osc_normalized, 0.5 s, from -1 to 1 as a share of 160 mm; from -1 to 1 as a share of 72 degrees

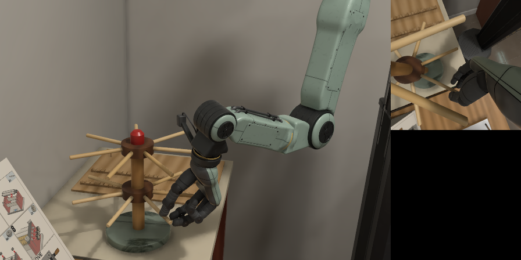R 442 299 138, 63 27 -73, -54 -52 -66, 20, tips 19 36 149, 31 76 150, 8 75 150, -13 48 79. Camera 246 1213 712, 15 -92 -36, -98 -17 3

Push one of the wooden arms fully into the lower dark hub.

[-0.151, -0.088, 0.217, 0.102, -0.058, -0.186, 0.64, 0.000, 0.000, 0.000, 0.000, 0.000, 0.000, 0.000, 0.000, 0.000, 0.000, 0.000, 0.000]
